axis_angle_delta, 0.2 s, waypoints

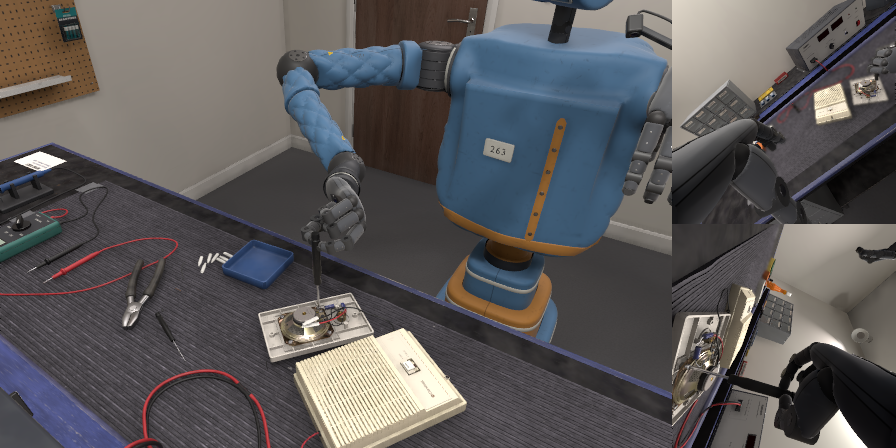R 654 -180 138, 97 -16 -16, 20 93 30, 0, tips 16 35 107, 25 56 110, 6 45 64, -14 43 56. L 439 201 280, 0 0 -100, -100 0 0, 96, tips 17 13 122, 29 -106 123, 6 -107 125, -18 -107 121. Camera 1105 159 548, -69 -46 -55, -55 83 0

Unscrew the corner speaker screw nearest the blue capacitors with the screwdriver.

right position: -0.1 0.1 -0.2; rotation: -0.05 -0.02 1.00 9.0; gripper: 0.1; thumb: 0.4 1.3 -0.6; index: -0.1 -1.4 -1.1; middle: 0.0 0.0 0.0; ring: 0.0 0.0 0.0
left position: 0.0 0.0 0.0; rotation: 0.59 -0.81 0.03 0.1
